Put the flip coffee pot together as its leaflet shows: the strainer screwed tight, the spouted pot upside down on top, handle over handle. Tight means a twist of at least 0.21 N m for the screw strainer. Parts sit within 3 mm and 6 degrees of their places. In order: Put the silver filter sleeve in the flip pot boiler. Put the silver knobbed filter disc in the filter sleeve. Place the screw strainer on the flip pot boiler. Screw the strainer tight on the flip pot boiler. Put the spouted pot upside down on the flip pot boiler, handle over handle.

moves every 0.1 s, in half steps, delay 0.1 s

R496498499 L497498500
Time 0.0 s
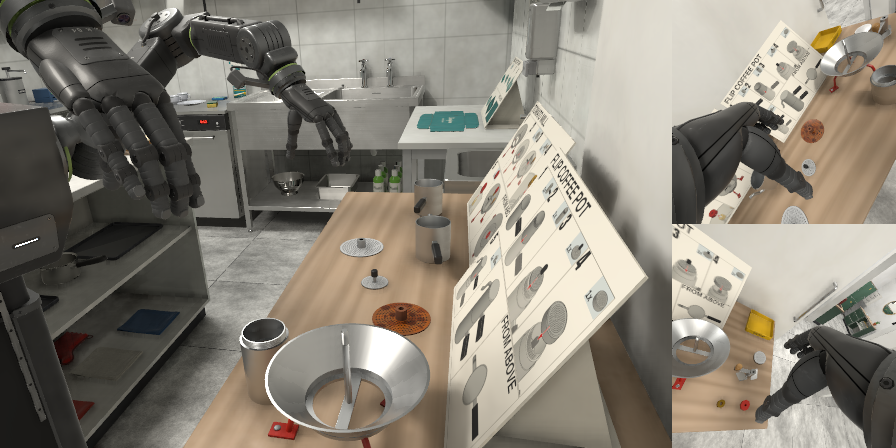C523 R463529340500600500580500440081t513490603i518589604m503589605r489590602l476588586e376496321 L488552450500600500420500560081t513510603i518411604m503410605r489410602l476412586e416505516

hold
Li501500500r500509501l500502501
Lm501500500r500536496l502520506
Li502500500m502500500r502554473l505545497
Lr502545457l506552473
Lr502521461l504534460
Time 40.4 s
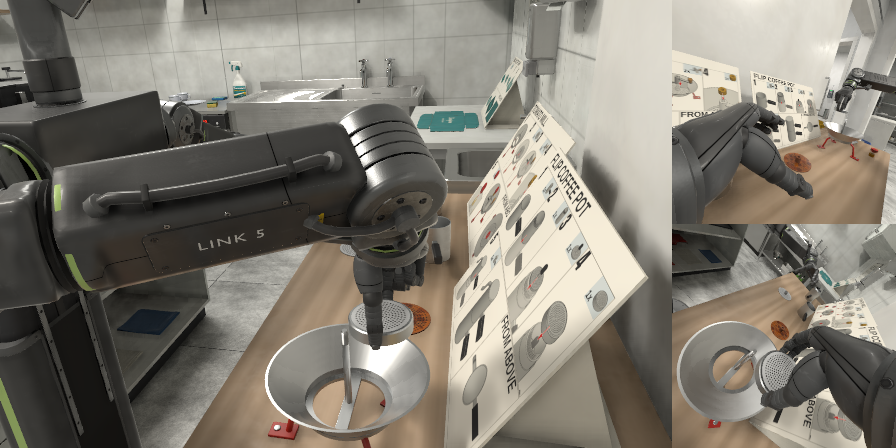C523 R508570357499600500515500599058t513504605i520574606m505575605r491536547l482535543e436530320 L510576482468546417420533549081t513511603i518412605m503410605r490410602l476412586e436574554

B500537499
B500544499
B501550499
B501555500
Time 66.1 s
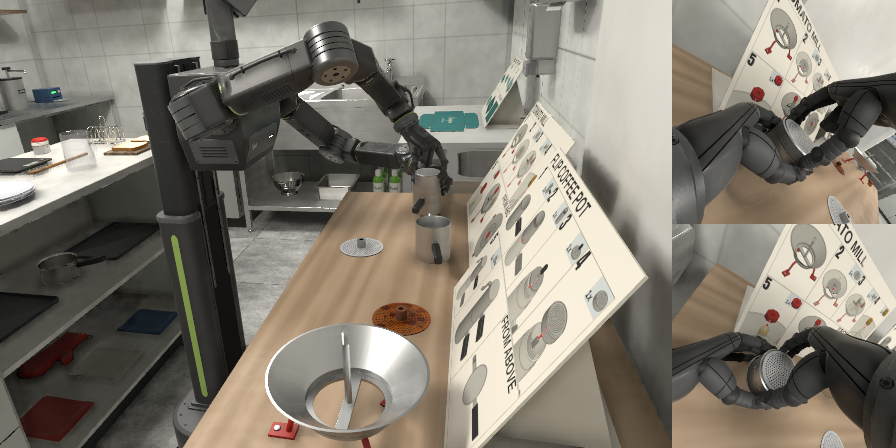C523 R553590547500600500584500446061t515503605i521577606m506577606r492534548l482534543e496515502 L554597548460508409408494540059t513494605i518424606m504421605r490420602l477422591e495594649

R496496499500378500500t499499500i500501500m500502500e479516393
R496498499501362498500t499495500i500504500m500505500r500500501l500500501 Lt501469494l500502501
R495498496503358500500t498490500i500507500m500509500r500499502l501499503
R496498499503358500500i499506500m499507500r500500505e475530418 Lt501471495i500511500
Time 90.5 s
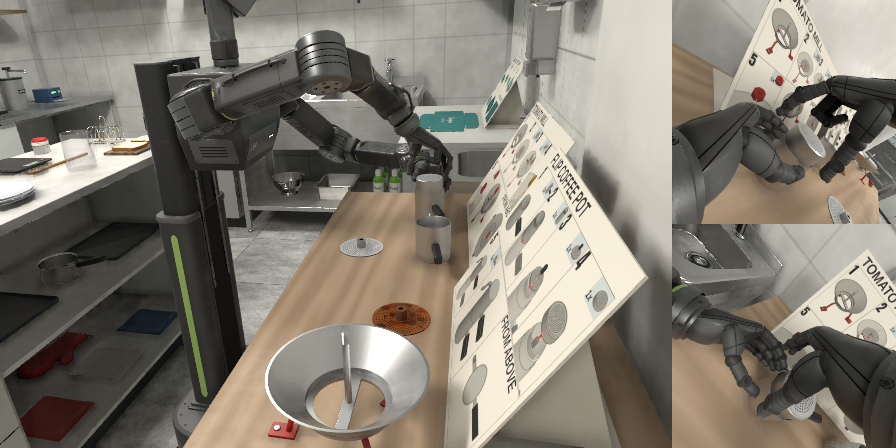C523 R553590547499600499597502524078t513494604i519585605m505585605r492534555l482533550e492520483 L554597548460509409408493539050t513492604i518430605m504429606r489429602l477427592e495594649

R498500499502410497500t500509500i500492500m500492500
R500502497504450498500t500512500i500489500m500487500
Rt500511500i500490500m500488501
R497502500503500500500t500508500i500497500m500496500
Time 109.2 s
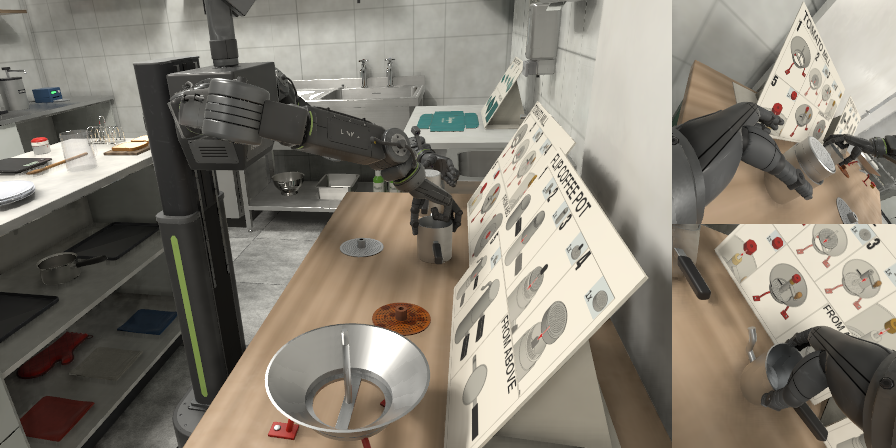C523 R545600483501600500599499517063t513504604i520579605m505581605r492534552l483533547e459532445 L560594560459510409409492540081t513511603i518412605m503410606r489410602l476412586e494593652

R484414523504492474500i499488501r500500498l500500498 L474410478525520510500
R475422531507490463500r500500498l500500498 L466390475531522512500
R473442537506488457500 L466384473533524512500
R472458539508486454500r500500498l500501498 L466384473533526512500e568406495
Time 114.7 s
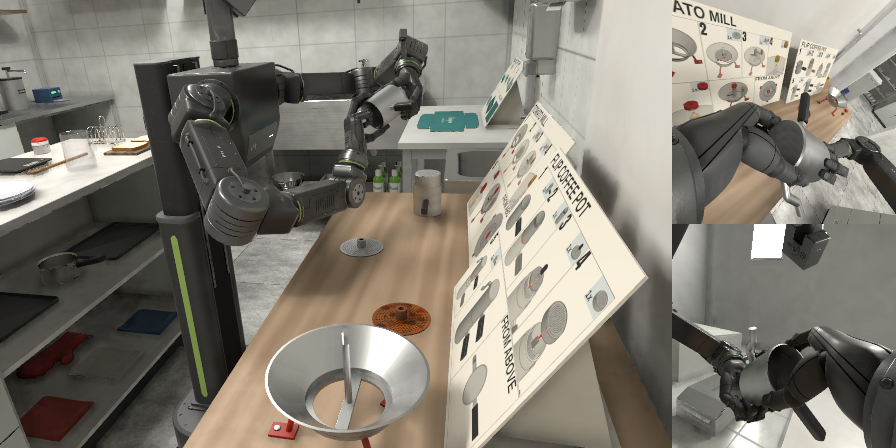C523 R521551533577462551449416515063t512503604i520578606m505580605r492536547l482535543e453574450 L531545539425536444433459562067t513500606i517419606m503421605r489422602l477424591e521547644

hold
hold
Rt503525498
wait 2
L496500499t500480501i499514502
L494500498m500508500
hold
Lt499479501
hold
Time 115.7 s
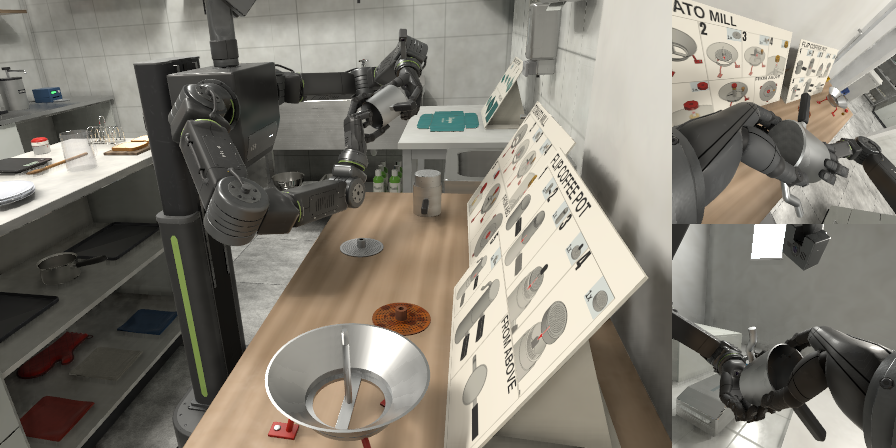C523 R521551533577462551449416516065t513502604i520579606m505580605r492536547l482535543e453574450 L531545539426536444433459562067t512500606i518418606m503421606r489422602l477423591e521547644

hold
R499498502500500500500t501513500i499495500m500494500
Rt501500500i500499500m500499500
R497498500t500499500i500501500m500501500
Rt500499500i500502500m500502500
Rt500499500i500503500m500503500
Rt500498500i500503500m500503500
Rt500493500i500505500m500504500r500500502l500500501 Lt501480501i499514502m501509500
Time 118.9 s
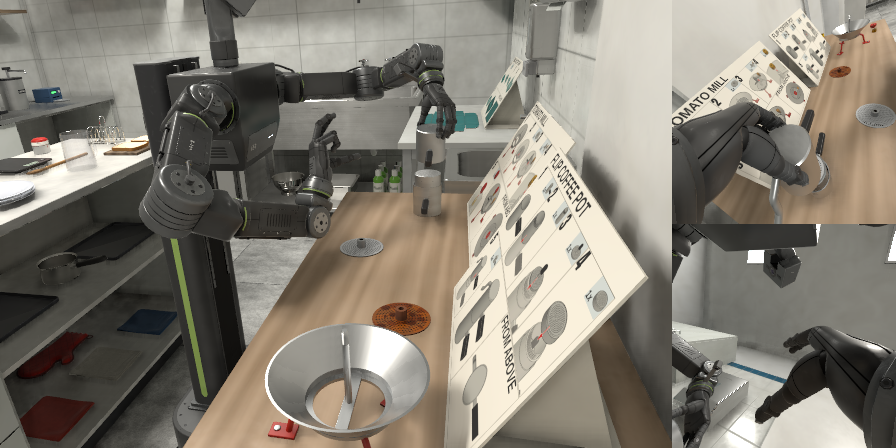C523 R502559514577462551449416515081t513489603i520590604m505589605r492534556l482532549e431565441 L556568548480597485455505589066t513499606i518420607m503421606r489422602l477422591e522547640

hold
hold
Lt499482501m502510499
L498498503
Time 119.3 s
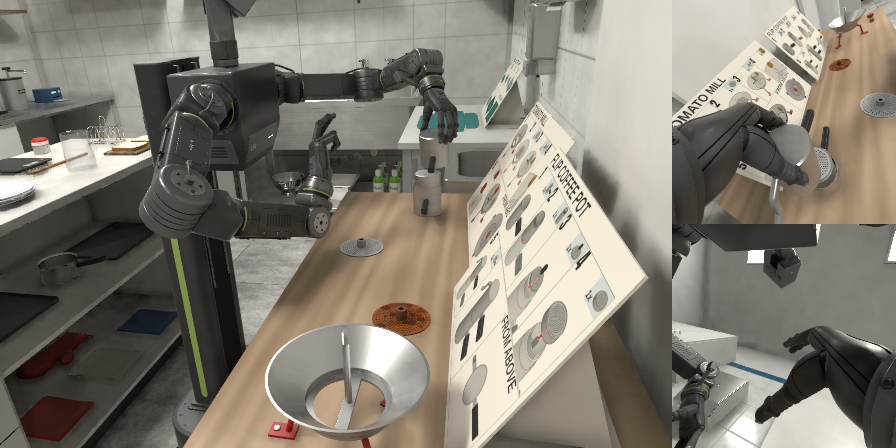C523 R502559514577462551449416515081t513489603i520590604m505589605r492534556l482532549e431565441 L556569548482597486455505589066t513499606i518420607m503421606r489422602l477422591e522548640

hold
L497498500
L489498495
L482500487
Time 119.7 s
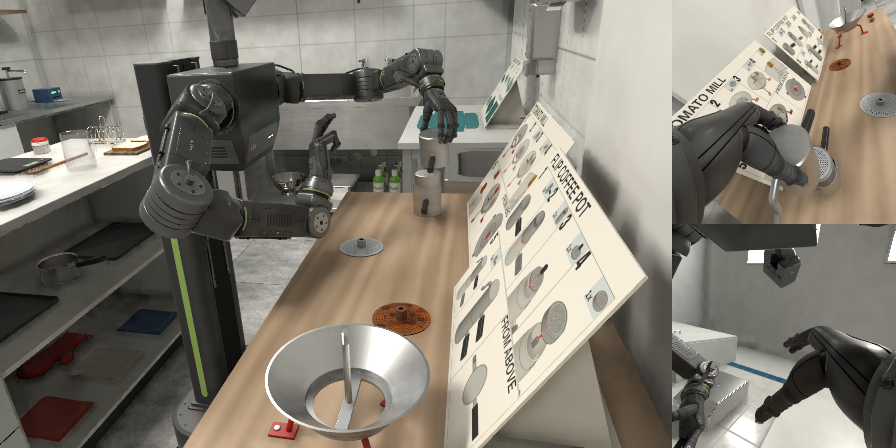C523 R502559514577462551449416515081t513489603i520590604m505589605r492534556l482532549e431565441 L556569548482597486455505589066t512499606i518420607m504421606r489422602l477422591e522548640

L475500480501500498500
L474500478
L474500478501498498500
L477500481
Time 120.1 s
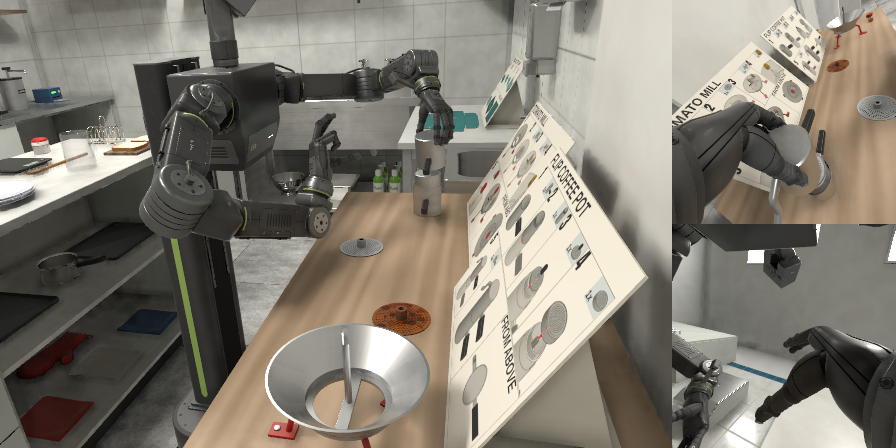C523 R502559514577462551449416515081t513489603i520590604m505589605r492534556l482532549e431565441 L552569544482597486455504589066t512499606i518420607m504421606r489422602l477422591e523547639

L481500486
L489498492
L492498497
hold
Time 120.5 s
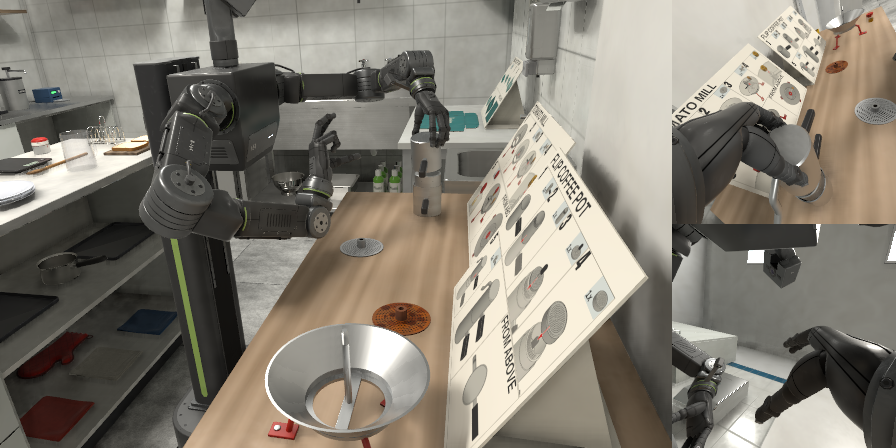C523 R502559514577462551449416515081t513489603i520590604m505589605r492534556l482532549e431565441 L550569542483598486454504589066t512499606i518420607m504421606r489422602l477422591e523547638

hold
hold
L499506502500498500500t501481501i498513501m501510500
L497512500501496498500
L497520500
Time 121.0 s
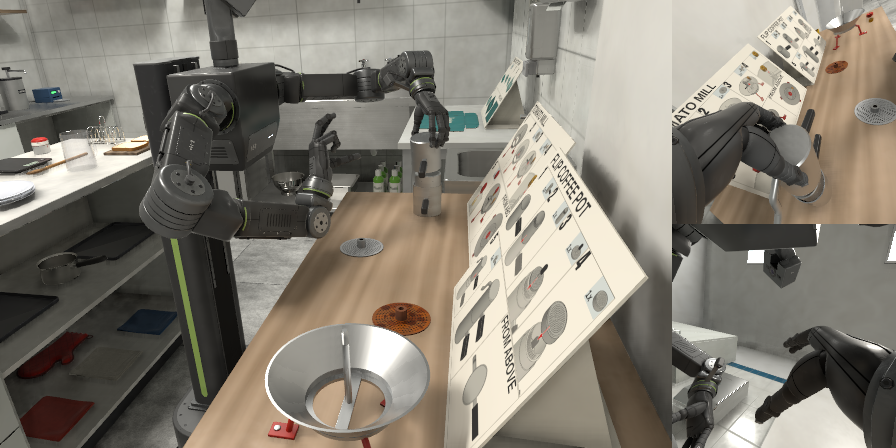C523 R502559514577462551449416515081t513489603i520590604m505589605r492534556l482532549e431565441 L550570542483598486454504589066t512499606i518420607m504421606r489422602l477422591e523548638

L499520502
L503518507
L505514511497500500500
L509510519491500506500
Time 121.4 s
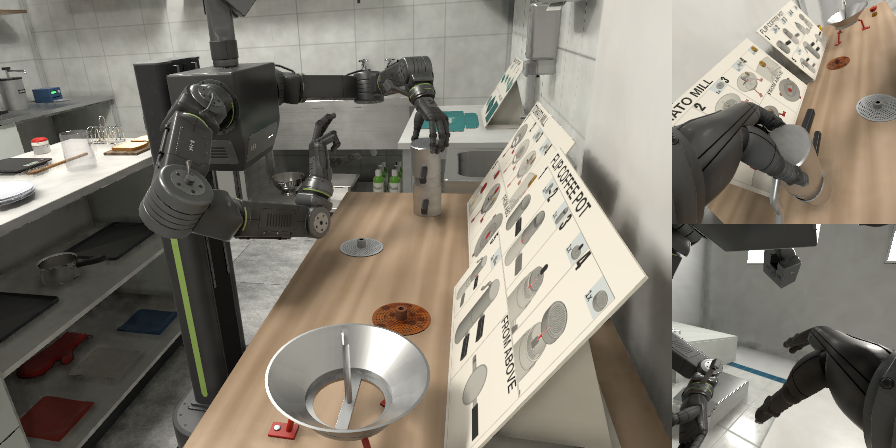C523 R502559514577462551449416515081t513489603i520590604m505589605r492534556l482532549e431565441 L550574543483598486453504588066t513499606i518420607m504421607r489422602l477422591e523549638

L511508523482500512500
L511510523477500515500
L509514519477498515500
L503522510483500510500
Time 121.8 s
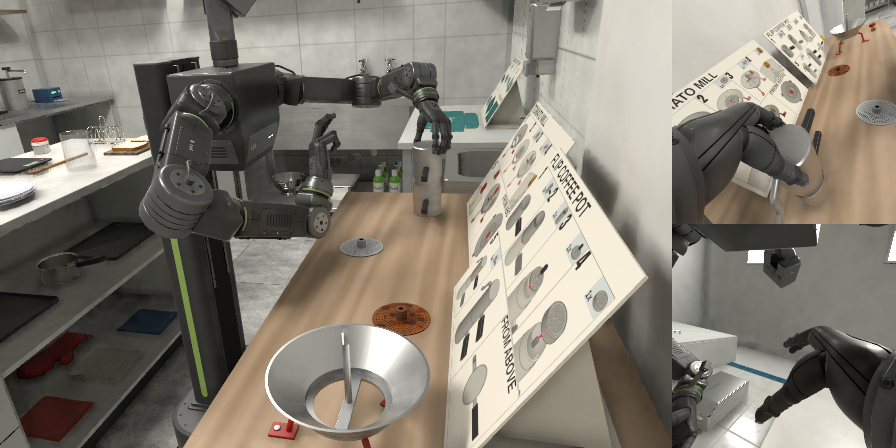C523 R502559514577462551449416515081t513489603i520590604m505589605r492534556l482532549e431565441 L552576546476594475452511587066t513499606i518420607m504421607r489422602l477422591e521554643

L499524504e494516508
L497522500
L497516500
hold
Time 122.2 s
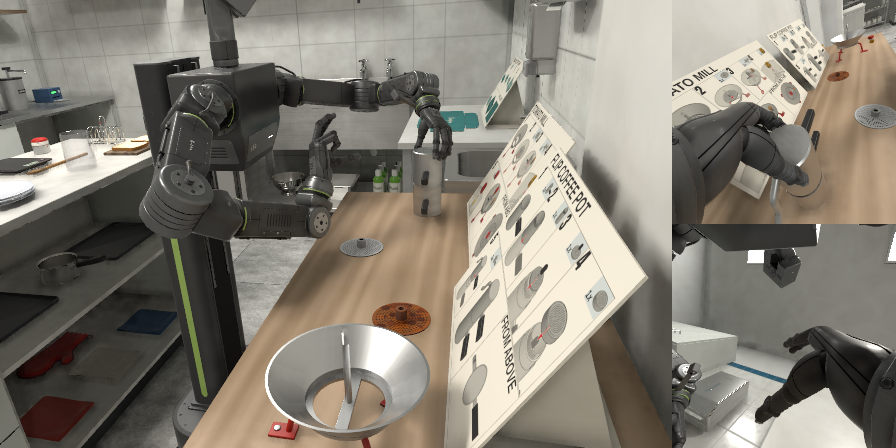C523 R502559514577462551449416515081t513489603i520590604m505589605r492534556l482532549e431565441 L552579546474593472452513587066t513499606i518420607m504421607r489422602l477422591e520556644

hold
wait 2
L499500502
hold
hold
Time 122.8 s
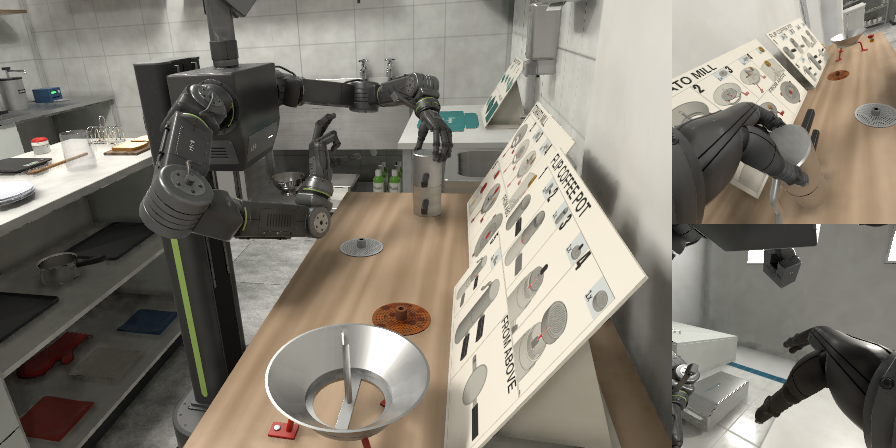C523 R502559514577462551449416515081t513489603i520590604m505589605r492534556l482532549e431565441 L552580546474593472452513587066t513499606i518421607m504421607r489422602l477422591e520557644

L499500502t500486501i499509501m500508500l500499500
L499502502t500495501i500503501m500503500
Lt500501500i500499500m500499500r500499500
Lt500501500i500499500r500498500l500499500
Lt500501500i500499500m501498500r500497500l500498499
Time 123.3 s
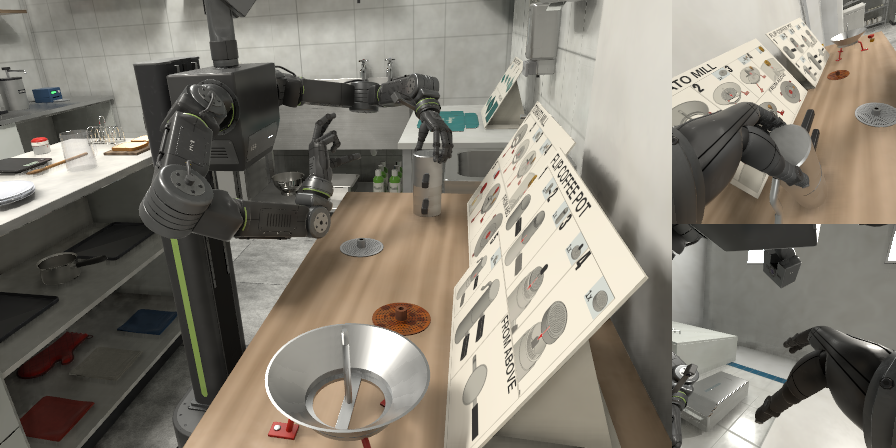C523 R502559514577462551449416515081t513489603i520590604m505589605r492534556l482532549e431565441 L552581546475593472452513587072t513503605i518417606m503419607r489421602l477421590e520557644

Lm501498500r500497500l500498499
L496494502t500501500i499499500m500496500r500496500l500496498
L493470503
L484438505
L461408509i500499500m500498500r500499500
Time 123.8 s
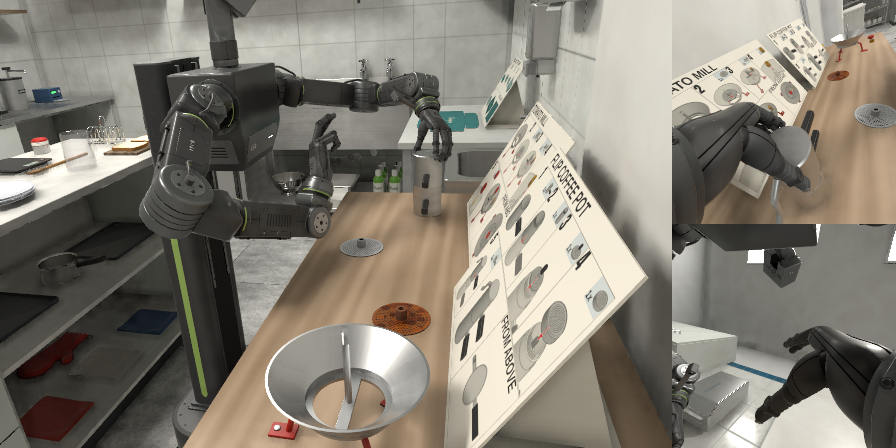C523 R502559514577462551449416515081t513489603i520590604m505589605r492534556l482532549e431565441 L552577546474593472452513587075t513504605i517417606m503416607r489417602l478419589e520555644

L438394514500500500500t500503499i500497499m500496499r500494500l499494497
L418396522t500505499i500496499m500496499
L412406523t500505499i500496499r500495500l499494497e491452530
L430434518t500504499i500497499m500498499
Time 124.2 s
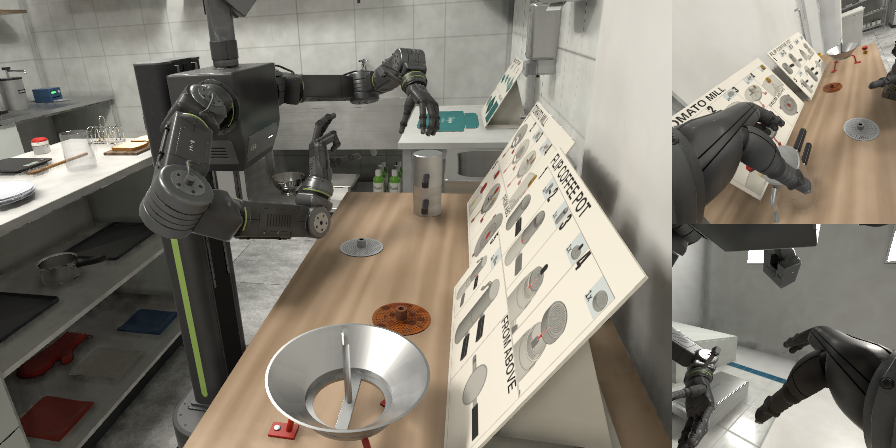C523 R502559514577462551448416515081t513489603i520590604m505589605r492534556l482532549e431565441 L539559549475593472452513587081t513508604i518412605m503411606r489411602l477414587e519548649

L457462511
hold
hold
hold
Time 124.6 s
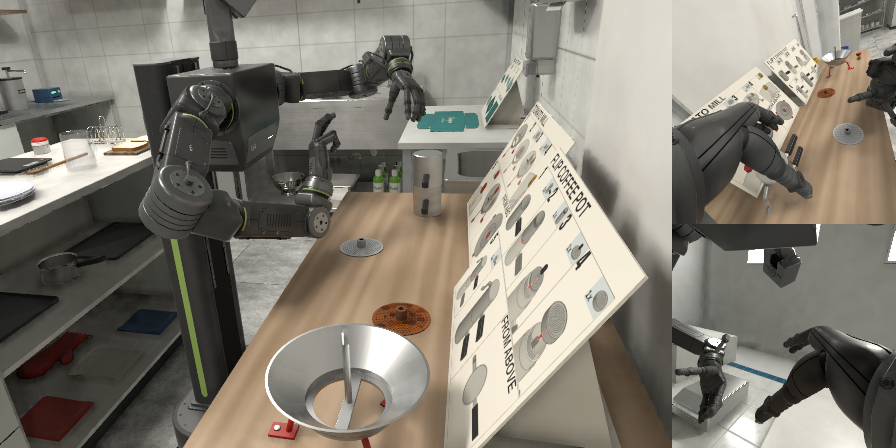C523 R502559514577462551449416515081t513489603i520590604m505589605r492534556l482532549e431566440 L536556550474593472452513587081t512510603i518411604m503410605r489410602l476412586e518545651

hold
hold
hold
hold
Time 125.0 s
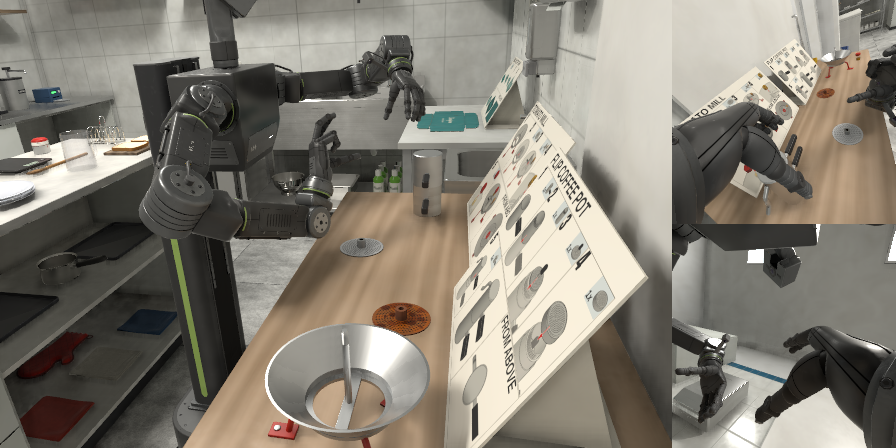C523 R502559514577462551449416515081t513489603i520590604m505589605r492534556l482532549e431566440 L535556550474593472452513587081t512510603i518411604m503410605r489410602l476412586e518545651

hold
hold
hold
hold
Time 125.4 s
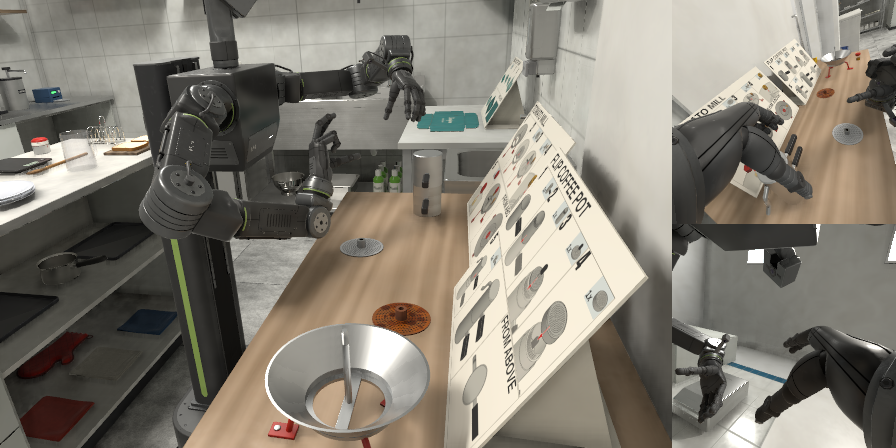C523 R502559514577462551449416515081t513489603i520590604m505589605r492534556l482532549e431566440 L535556550474593472452513587081t512510603i518411604m503410605r489410602l476412586e518545651

done
